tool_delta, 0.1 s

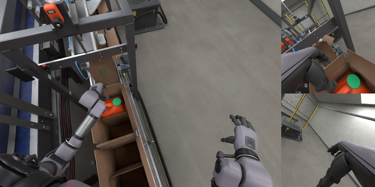R 402 576 80, 19 90 39, 39 -43 81, 96, tips 15 -12 123, 26 105 124, 5 106 125, -16 106 122, -40 102 103. L -246 753 340, 7 99 8, 16 6 -99, 58, tips 15 -10 124, 24 -83 125, 5 -83 125, -14 -83 122, -36 -84 110. Base. Head 26 66. Camera 1360, 0 91 41, 100 0 0

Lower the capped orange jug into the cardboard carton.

R500500500t500500500i500500500m500500500r500500500l500500500 L527498473504503513499t500500500i500501500m500500500r500501500l500500500 B500500500
